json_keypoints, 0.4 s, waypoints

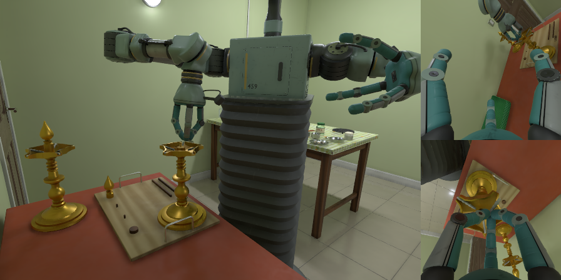R 386 -156 292, 11 -6 -99, 87 -48 12, 1, tips 0 -10 145, 7 4 145, -6 4 145. L 410 225 452, 25 -96 -10, -88 -18 -43, 142, tips 0 82 147, 71 -41 147, -71 -41 147. Base. Camera 974 185 459, -88 -40 -25, -41 91 1
{"right": {"points": [373.6, -148.0, 411.5, 377.2, -150.5, 291.2, 395.6, -160.6, 293.8], "thumb": [0.0, -10.3, 145.3], "index": [6.6, 4.4, 144.9], "middle": [-6.2, 4.2, 144.7]}, "left": {"points": [380.3, 340.7, 464.9, 338.6, 210.4, 417.4, 481.7, 239.8, 487.6], "thumb": [0.0, 82.0, 146.6], "index": [71.1, -41.0, 146.5], "middle": [-71.1, -41.0, 146.5]}, "base": [0.0, 0.0, 0.000]}

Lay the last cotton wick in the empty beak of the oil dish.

{"right": {"points": [371.4, -147.7, 405.9, 375.2, -150.5, 285.6, 392.6, -160.0, 288.0], "thumb": [0.0, -7.8, 143.8], "index": [3.3, 2.4, 143.2], "middle": [-2.8, 2.3, 143.0]}, "left": {"points": [380.8, 340.9, 464.8, 339.2, 210.6, 417.2, 482.3, 240.1, 487.4]}, "base": [0.1, 0.2, 0.000]}
